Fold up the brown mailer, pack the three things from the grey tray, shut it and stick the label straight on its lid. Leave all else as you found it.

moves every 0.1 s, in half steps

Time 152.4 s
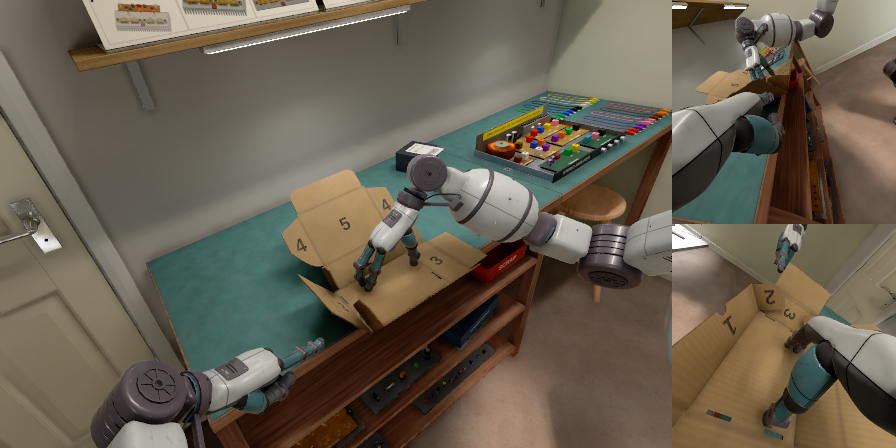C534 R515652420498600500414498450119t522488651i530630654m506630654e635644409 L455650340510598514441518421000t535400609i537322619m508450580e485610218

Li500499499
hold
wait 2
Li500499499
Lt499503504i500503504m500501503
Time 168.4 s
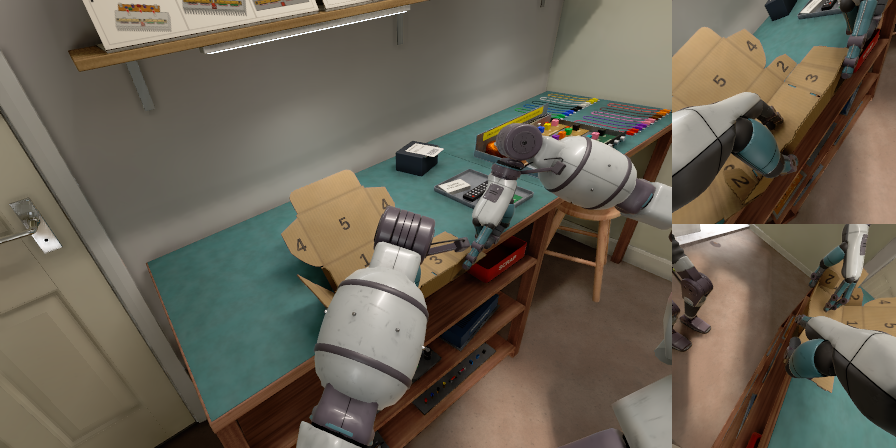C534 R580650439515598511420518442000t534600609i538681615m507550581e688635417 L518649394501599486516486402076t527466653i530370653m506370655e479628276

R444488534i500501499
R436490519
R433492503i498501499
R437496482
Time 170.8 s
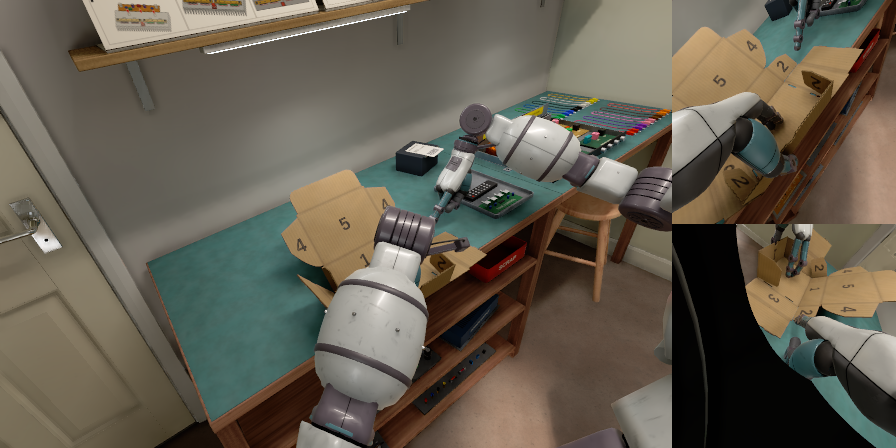C534 R567651480512599507419514444000t534600609i538678618m507550581e667625431 L518649394501599486516486402076t527466653i530370653m506370655e479628276

R468524545i500501499
R480518522i500501499
hold
Ri500501499
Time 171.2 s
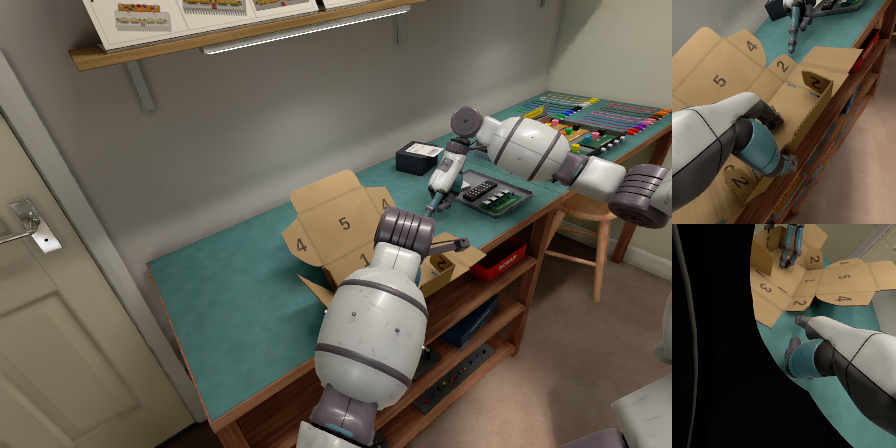C534 R564653485512599508418514444000t534600609i538679618m507550581e662623433 L518649394501599486516486402075t527466653i530370653m506370655e479628276

hold
hold
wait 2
R498502498
hold
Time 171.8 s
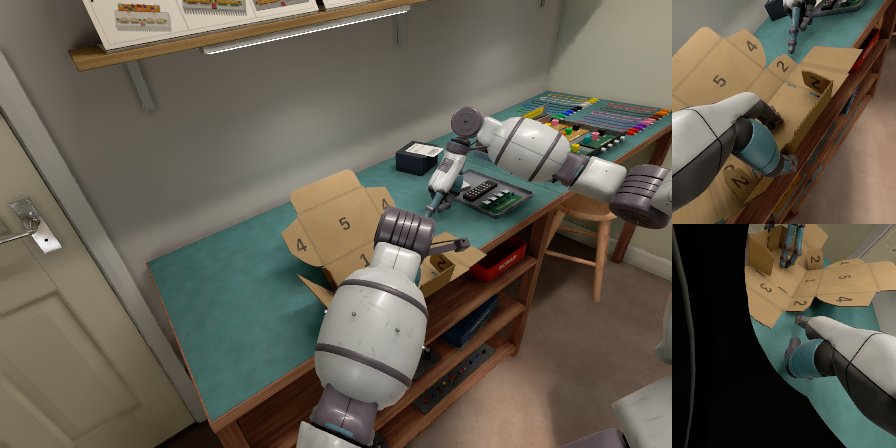C534 R564654484512599509418515444000t534600609i538680617m507550581e662623433 L518649394501599486516486402075t527466653i530370653m506370655e479628276

hold
hold
R484500493500500498500
R470502484
R452502473501500496500
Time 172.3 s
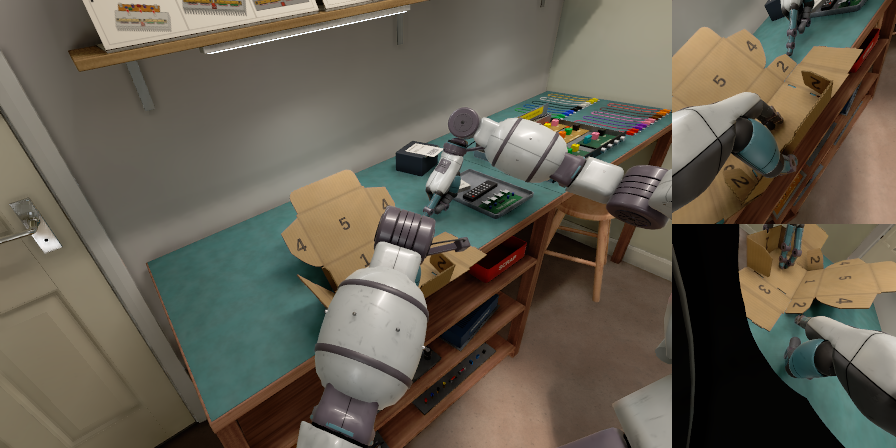C534 R561654483512599508418515444000t534600609i538680617m507550581e660624433 L518649394501599486516486402075t527466653i530370653m506370655e479628275

R450500463503500495500
R478490449504504497500
R512482436502508500500e530528478
R529476429500512500500
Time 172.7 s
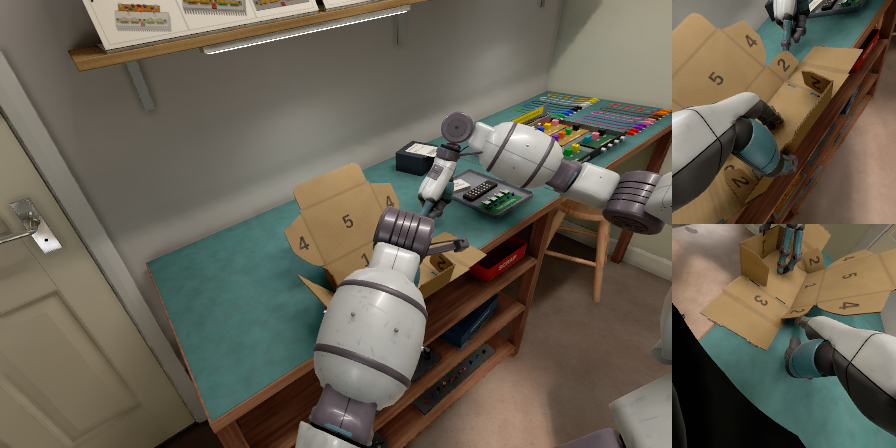C534 R557652473515598510417518447000t534600609i537680617m507550581e659627430 L518649394502599486515486402075t527466653i530370653m506371655e479628276

R521476422498514500500
R501478424498516500500i501501499
R481482428498516498500i502501499
R461488440498516498500
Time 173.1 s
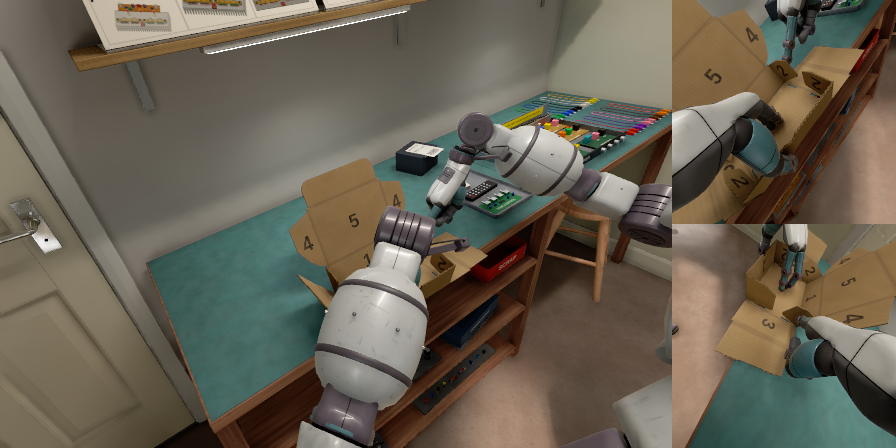C534 R558647457516598508411518458000t534600609i537679618m507550581e665632425 L518649394502599486516485402075t527466653i530370653m506371655e479628275

R448496455498516500500
R441510471498514500500i501501499
R442522483500514500500
R454528493500512500500i499501499
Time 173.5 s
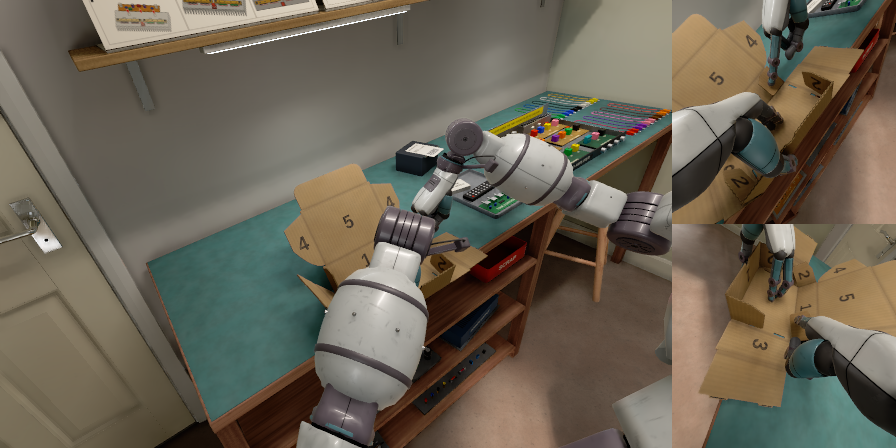C534 R549647450517598506408518466000t534600609i539679618m507550581e657635423 L518649394501599486516485402075t527466653i530370653m506371655e479628275

R471524498500510500500i498501499
R500504500i498501499
R527482501
R553470510i499501499
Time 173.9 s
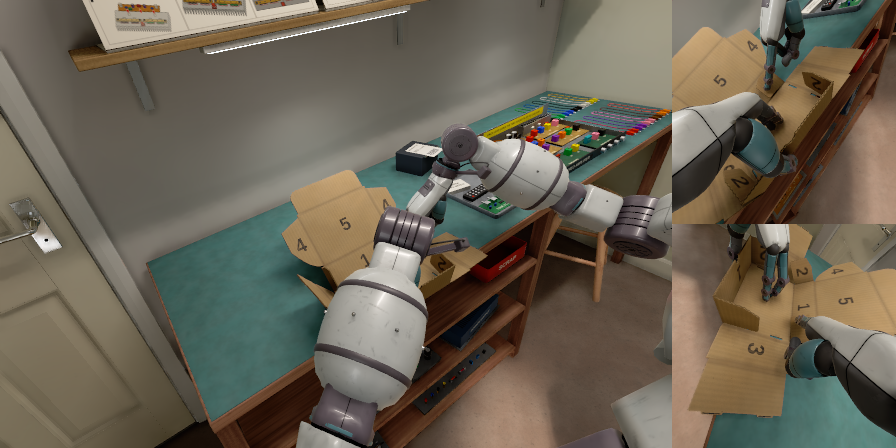C534 R546649449517598505406518472000t534600609i537680616m507550581e657636422 L518649394502599486515486402075t527466653i530370653m506371655e479628275

R568472523i500501499
R571492541
R568510552i501501499
R568512554498498500500e553494500
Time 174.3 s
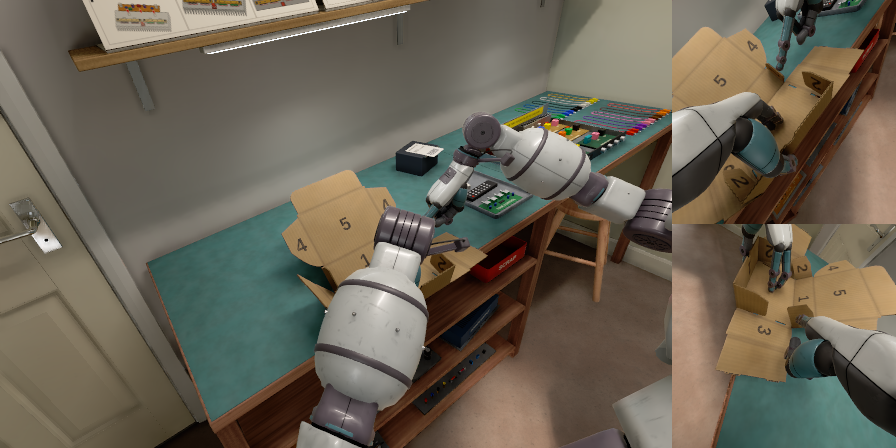C534 R561646456517598505406518472000t534600609i537681615m507550581e668634423 L518649394502599486516486402075t527466653i530370653m506371655e479628275

R571500551498496502500i501501499e555492499
R575494546499494504500
R569496541497496505500
R542502524487508505500
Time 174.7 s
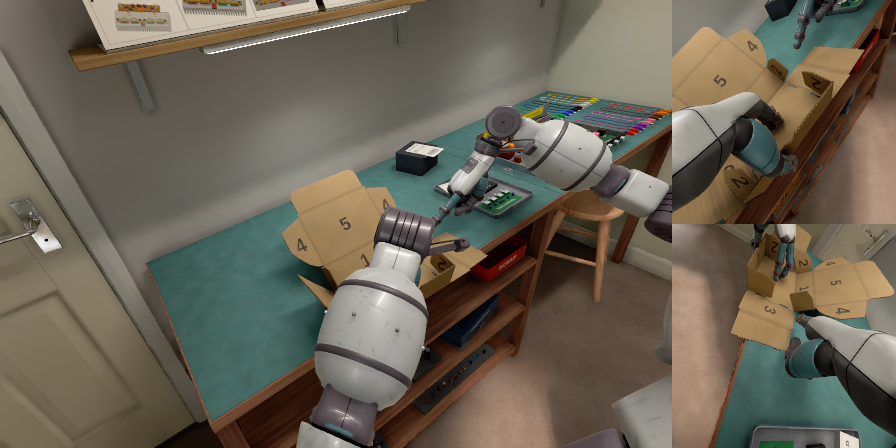C534 R576646466513599504406514468000t534600609i538682614m507550581e680631423 L518649394502599486516486402075t527466653i530370653m506371655e479628275

R511510504476518505500i500500501
R491512494471524506500
R488512490471524506500
R490510490471524506500i500501499
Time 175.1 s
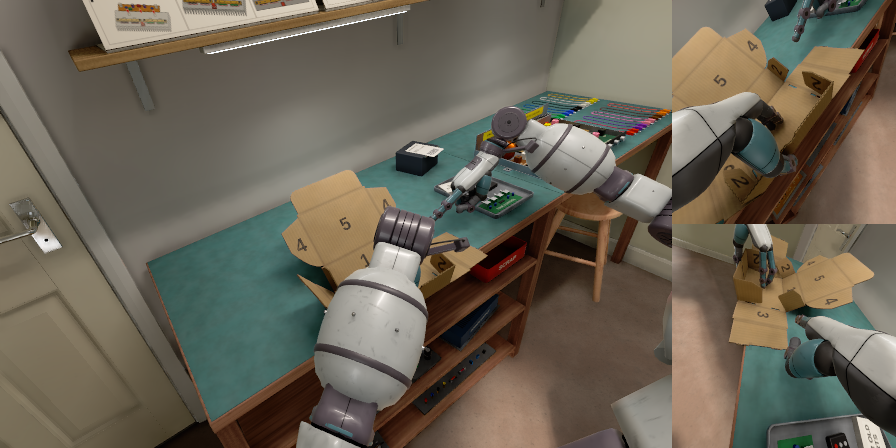C534 R576648464508598483402505481000t534600609i538681616m507550581e680635420 L518649394502599486515486402075t527466653i530370653m506371655e479628275

R490510490471524506500i500501499
R487508488469526506500
R487508486469526506500i500501499
R485506487471524506500
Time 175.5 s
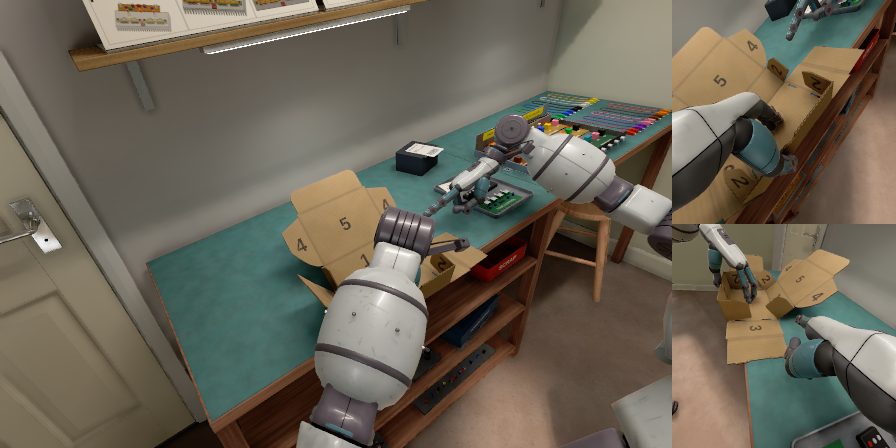C534 R574649461498592461400498499000t534600609i538681615m507550581e679640415 L518649394502599486516486402075t527466653i530370653m506371655e479628275

R485504487471524508500i500501499
R485504489471524508500
R483504487469524506500
R481502487469524506500i500501499
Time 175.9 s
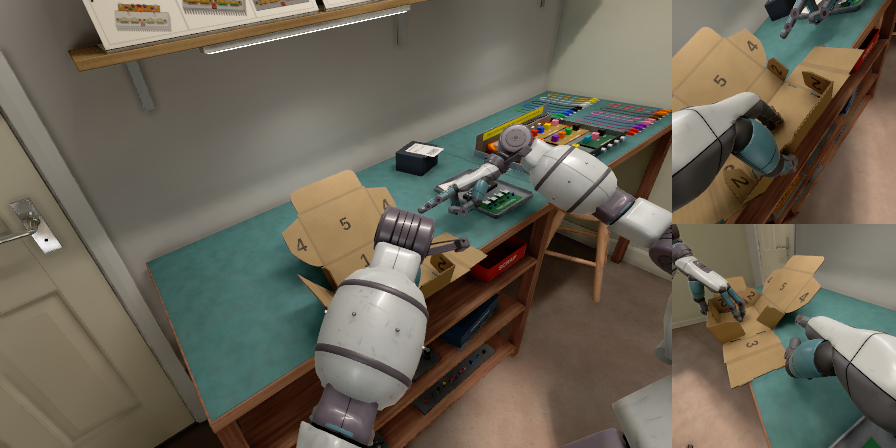C534 R570649458487583446401495515000t534600609i538682614m507550581e677645409 L518649394502599486516486402075t527466653i530370653m506371655e479628275

R481500487471524508500i500501499e488530462
R481498487471526508500e488532460
R479496488471526506500
R477496488469524506500i500501499
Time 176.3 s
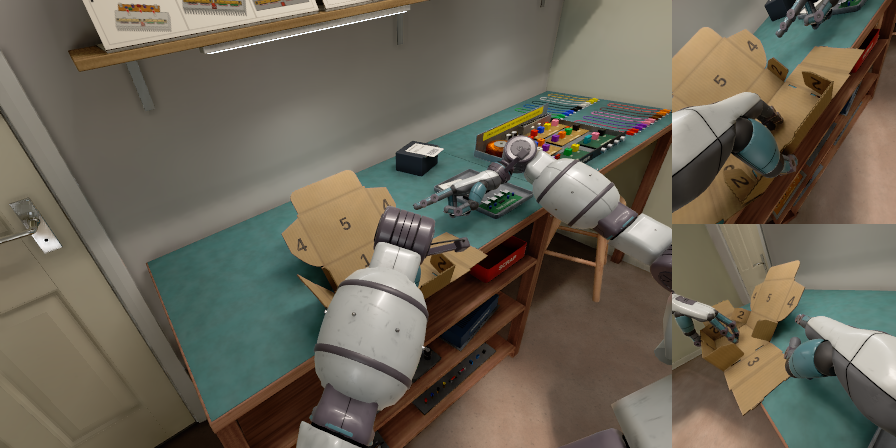C534 R565648454470566431407496537000t534600609i538682614m507550581e675651402 L518649394502599486516486402075t527466653i530370653m506371655e479628276

R478496490471524508500i500501499
R482498491475520507500
R487496495482514504500
R491498498490508502500i500501499
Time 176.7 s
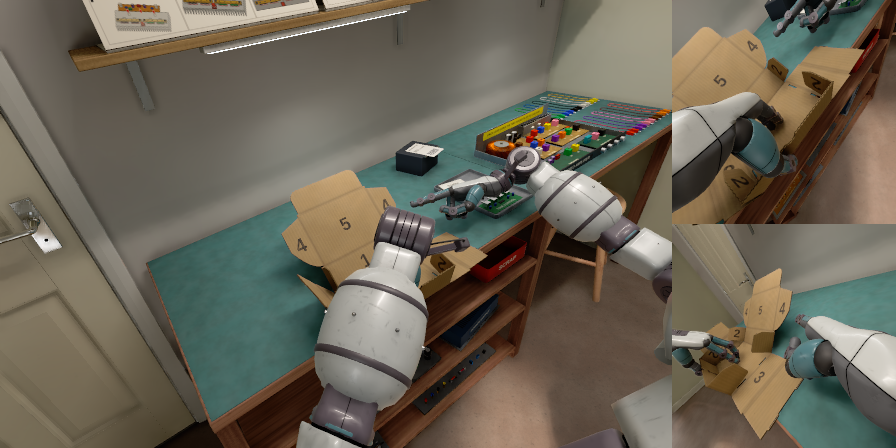C534 R561646452457551426413500550000t534600609i538682614m507550581e673655395 L518649394502599486516486402075t527466653i530370653m506371655e479628276

R496500501i500501499
hold
hold
Rt499498504i499499501
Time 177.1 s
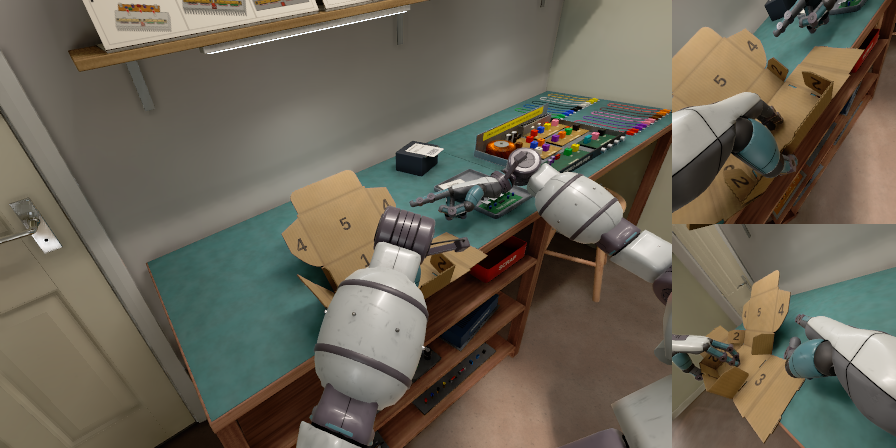C534 R561646452456550426414500551000t534600609i538682614m507550581e673656394 L518649394502599486516486402075t527466653i530370653m506371655e479628276

Rt497478527i497495506m500503516
Rt493426547i495489510m500526547
Rt495377528i493483511m499572558
Rt492384500i495487507m499601535
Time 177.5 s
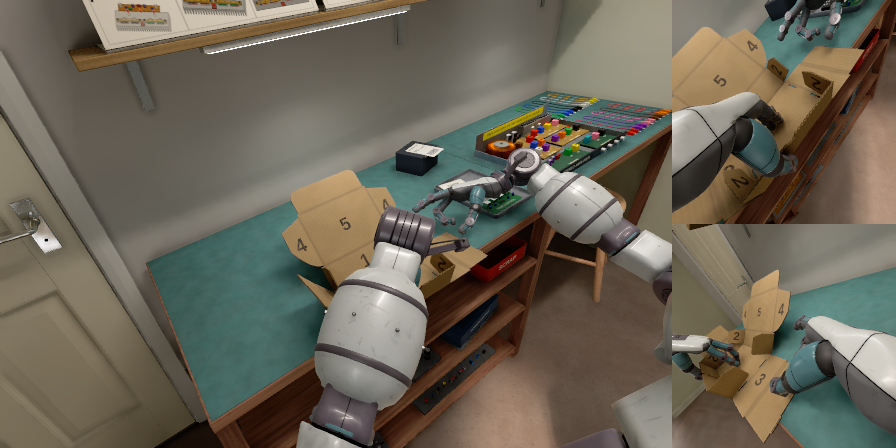C534 R561646452456550426414500551064t528537655i533669627m507572627e673656394 L518649394502599486516486402075t527466653i530370653m506371655e479628276

Rt500423480i497493503
Rt499464479i499496501m499543492
Rt497486488m499518492
Rt496494495i500498501m500509496
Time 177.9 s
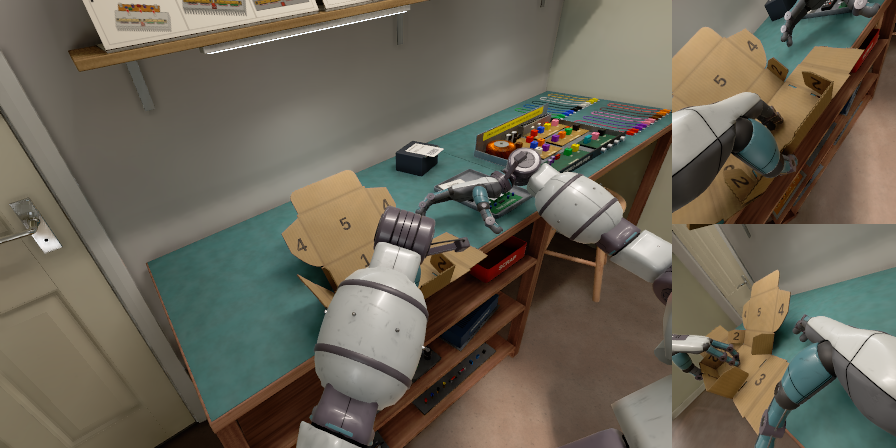C534 R561646452456550426414500551119t524455633i530660630m506657633e673656394 L518649394502599486516486402075t527466653i530370653m506371655e479628276

Rt498498497
Rt498500497
R490504500498500500500
R476510501496500501500
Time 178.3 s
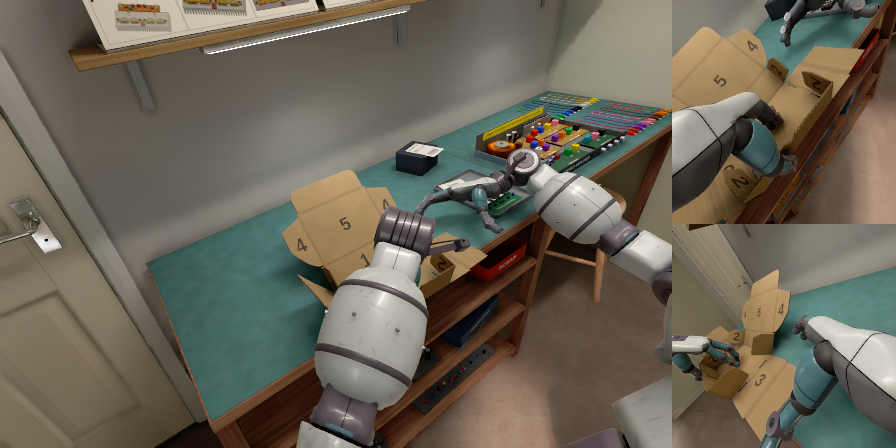C534 R559646452456549425414500551119t522455630i530660630m506660632e672656394 L518649394501599486516485402075t527466653i530370653m506371655e479628276

R458516502495500503500
R444520503493502505500
R435524503491502506500
R434524499491502506500
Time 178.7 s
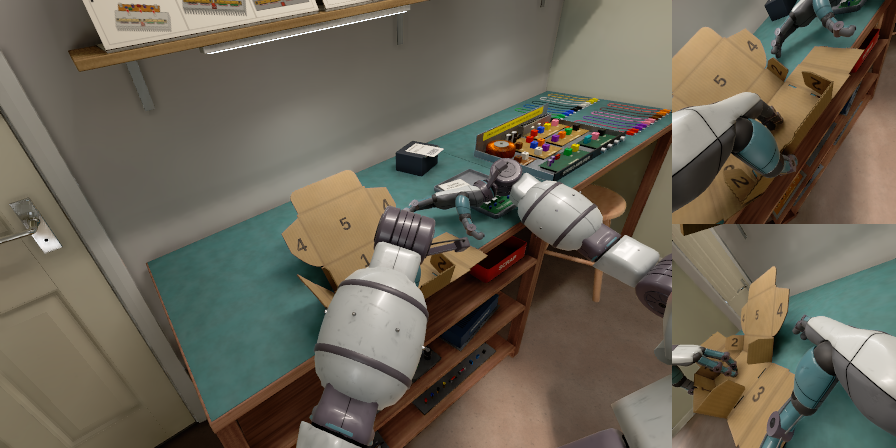C534 R548650452454543423414500551119t521455630i530660630m506660632e664657394 L518649394501599486516486402075t527466653i530370653m506371655e479628276

R435516491493502504500
R438512478
R441504469
R441504461500500500500
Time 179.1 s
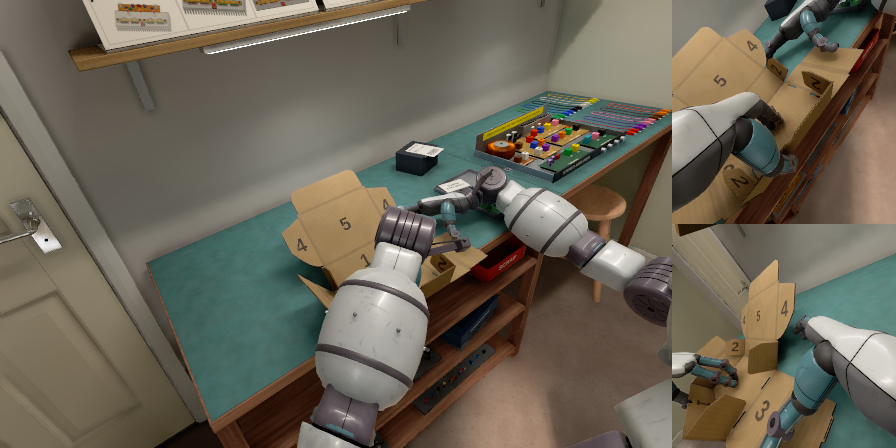C534 R539651449453541422415501552119t521455630i530660631m506660632e657657393 L518649394501599486516485402075t527466653i530370653m506371655e479628276

R499502504 L496502503500500500500
R499502504
hold
Lt499499500
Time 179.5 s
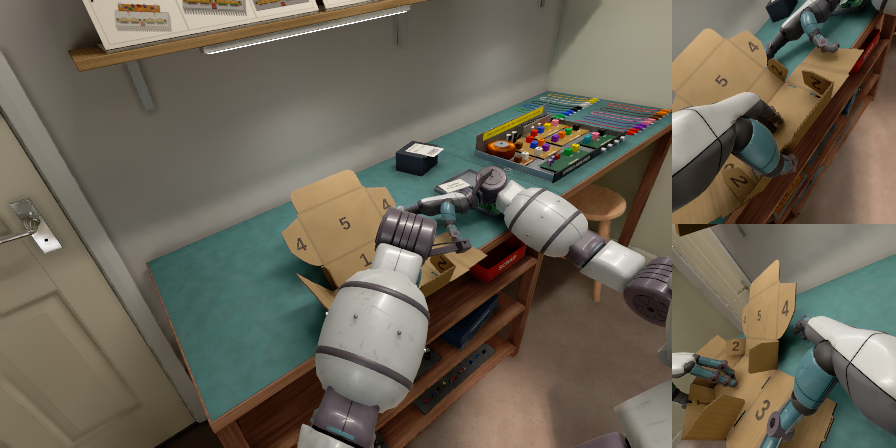C534 R539651449453541422415500552119t521455630i530660631m506660632e657657393 L518649394501599487516487402071t527466653i530370653m506379657e479628275

hold
R500500500 L498504502
R502494498
R505490495
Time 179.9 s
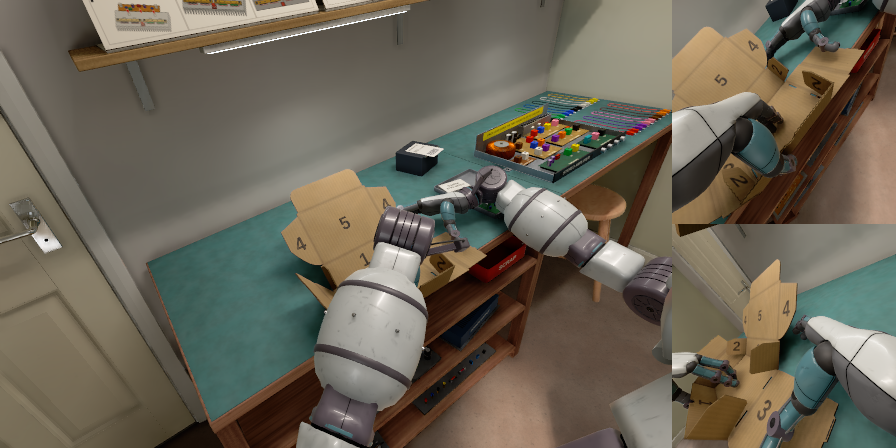C534 R538650449453541422415501552119t521455630i530660631m506660632e657657393 L518649394501599486516486402071t526466653i530370653m506379657e479628275

R507488493 Lt500499500
hold
hold
hold
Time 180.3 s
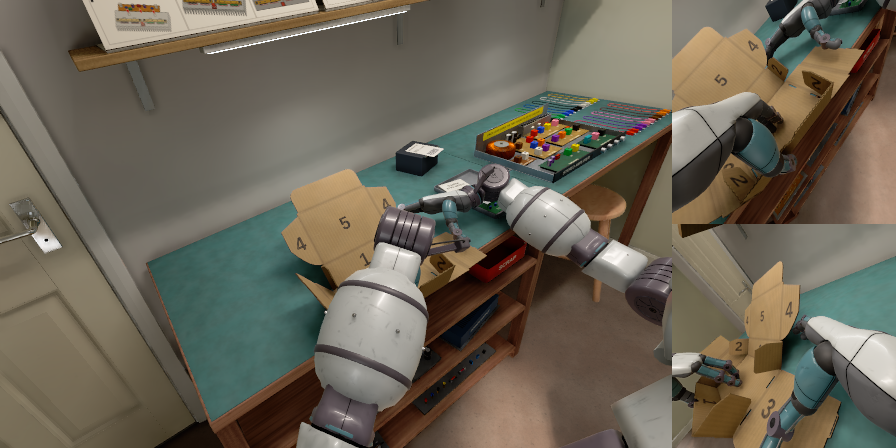C534 R539649448453541422415501552119t521455630i530660631m506660632e658658393 L518649394501599486516486402070t526465654i530370653m506379657e479628275

hold
R500500500e509496506
Re533486524
Re555476540
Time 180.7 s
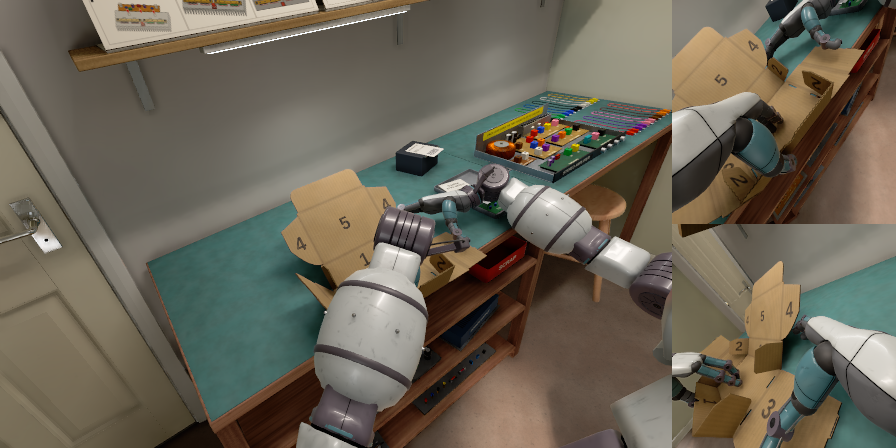C534 R539649448453541422414501552119t521455630i530660631m506660632e661656395 L518649394501599486516486402070t526465654i530370653m506379657e479628275

R500500502e565468548
Re563464549
Re559460549
R500500498e555458548
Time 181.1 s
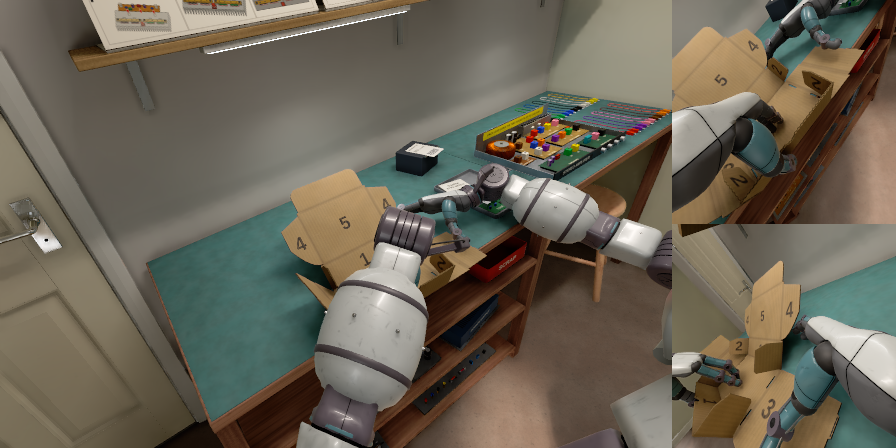C534 R539649448453541422414501552119t521455630i530660631m506660632e673649405 L518649394501599486516486402070t526465654i530370653m506379657e479628275

Re550454547
Re546452546
Re542450547
Re538450545
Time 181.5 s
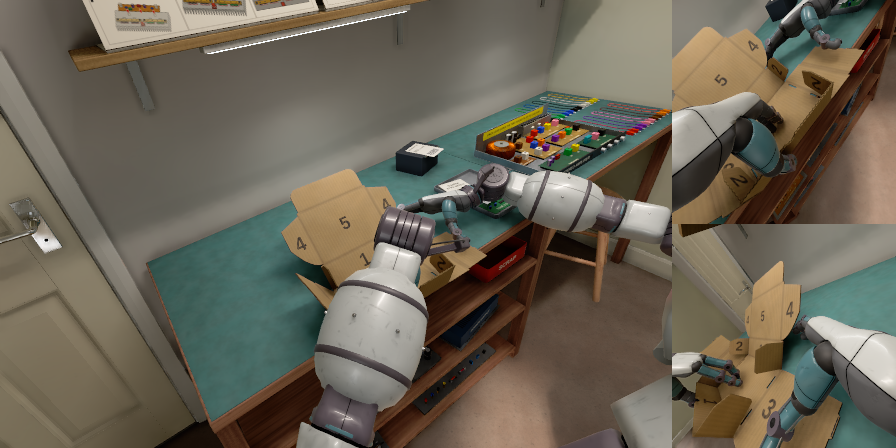C534 R539649448453541422414501552119t521455630i530660631m506660632e683639415 L518649394501599486516486402070t526465654i530370653m506379657e479628275

Re531448543
R500502500e527448542
Re524448540
Re520452537
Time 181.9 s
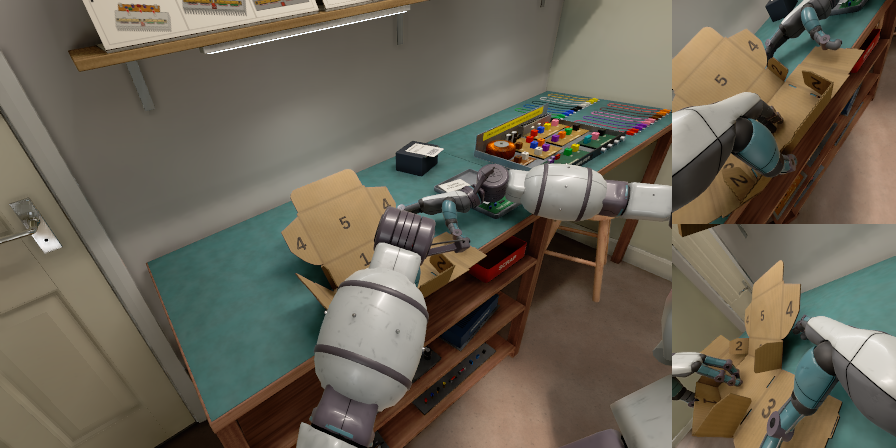C534 R539649448453541422415500552119t521455630i530660631m506660632e689628424 L518649394501599486516486402070t526465654i530370653m506379657e479628275

hold
hold
hold
L500506500
L500510500
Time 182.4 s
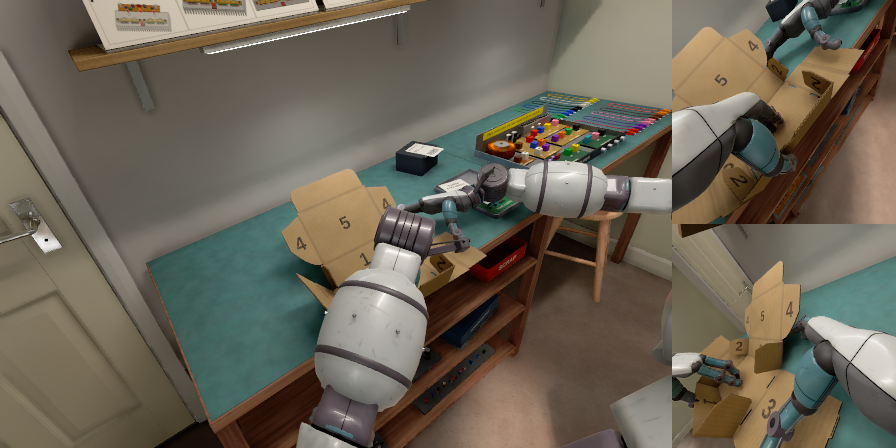C534 R539649448453541422415500552119t521455630i530660631m506660632e690624426 L518649394501599486516486402070t526465654i530370653m506379656e479628275

L500512500
L500514500
L500514498
L500514498
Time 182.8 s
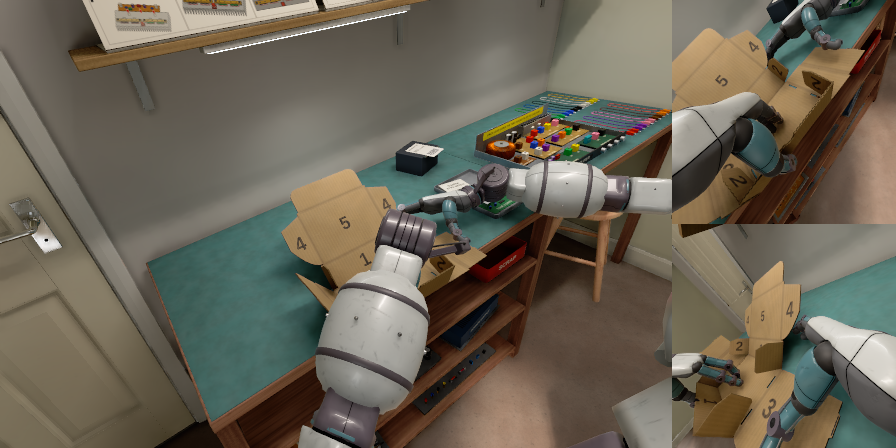C534 R539649448453541422415500552119t521455630i530660631m506660632e690625426 L518649394501599488516488402070t526465654i530370653m506380656e479628275

hold
hold
R486508501e491500504 L500516498m500499501
R471514498498502500500e478504502
R456514486
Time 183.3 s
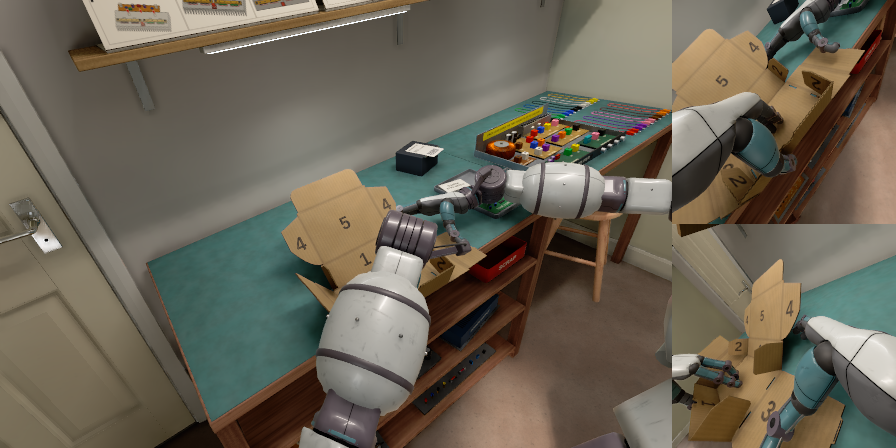C534 R537650447452541422415500552119t521455630i530660631m506660632e688625427 L518649394500599488516489402070t526465654i530370653m506380656e480628274

R456512472500502500500 L500516498
R481508457506502501500
R512502447511504502500 L500516498
R531500443513504502500
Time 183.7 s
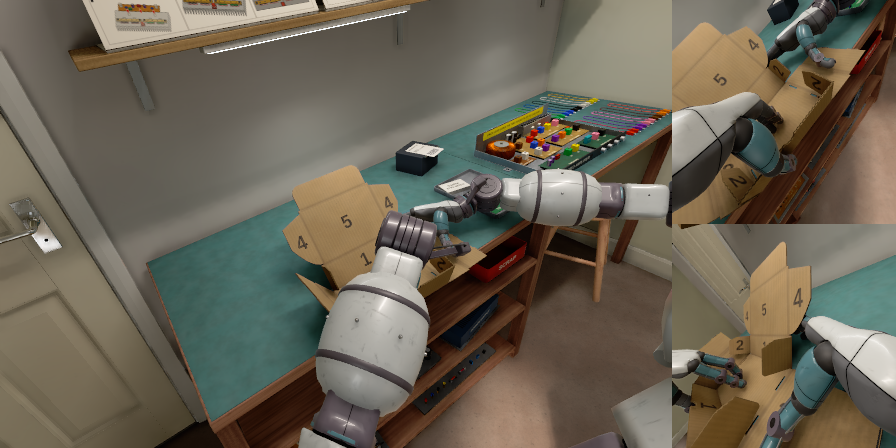C534 R533651439451543424416498554119t521455630i530660631m506660631e689626425 L518649394500599489516489402069t526465654i530370653m506380656e480628274

R532502445510504500500e558482494
R521498453505510497500e552470504
R510492459500518492500e544460514 Lt499499500
R505488462500522492500e536456517
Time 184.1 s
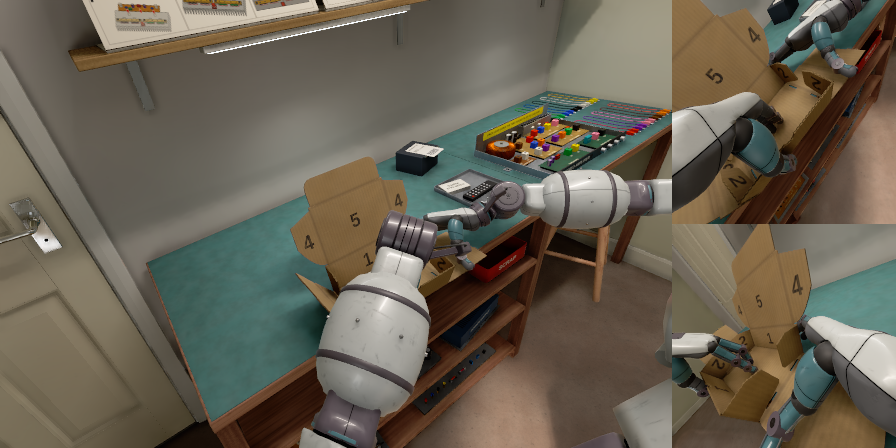C534 R538651429446548431420497560119t521455630i530661630m506660631e700620426 L518649394500599489516489402069t526465654i530370653m506380656e480629274

R503490465498522492500
R496494472499522494500
R489498478500522498500i500498501
R484500481500524500500 Lt500499500
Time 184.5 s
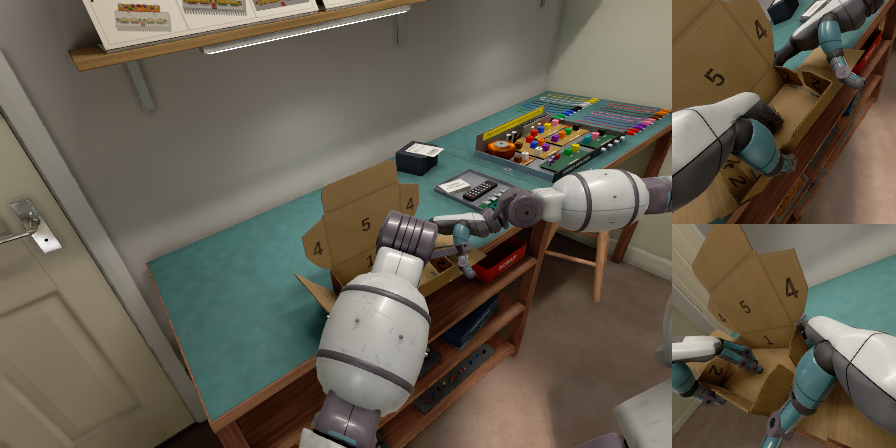C534 R537649423437550441432500573119t521455630i529661630m506660631e704619425 L518649394500599489516489402069t525465654i530370653m506380656e480629274

R483502485500524500500
R484502489500522500500
R486502493500516500500
R491502496502510500500i502498502
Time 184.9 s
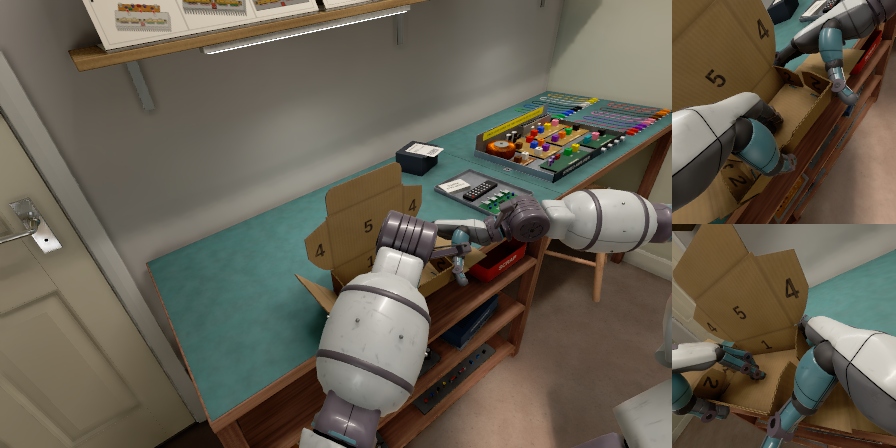C534 R534649421428549451444501583119t520455629i529660630m506660631e703633413 L518649394500599489516489402069t525464654i530370653m506380656e480629274

R494504499502504500500
hold
Rt502501501
Ri501499501m500499502
R496504501m500495505
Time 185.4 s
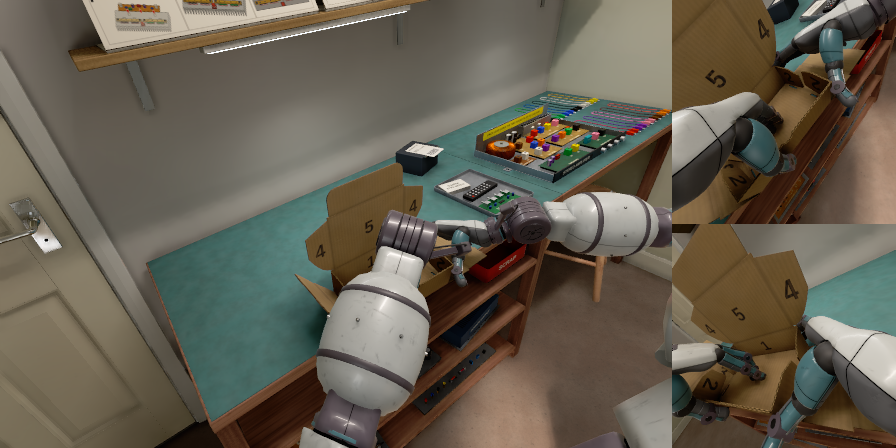C534 R534649421428549452445500583119t520455629i530660630m506660632e703635411 L518649394500599489516489402068t525464654i530370653m505380656e480629274

R495504503i501500500m500492508
R495504507m500489509
R496504509t501503503i500498502m500499500
R496504509t500505504i500497502
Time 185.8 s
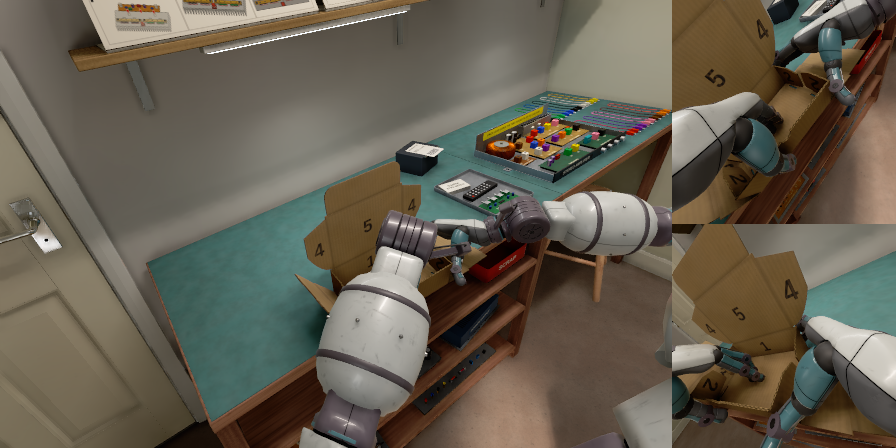C534 R534649422427549452445500583119t521455630i530659631m506654638e702634412 L518649394500599489516489402068t525464654i530370653m506380656e480629274

R496504511t500507505i499496503m500501497
R498506513t500505504i500497502m500499500
R498506513
R498504511t499503502i500498502m500498502
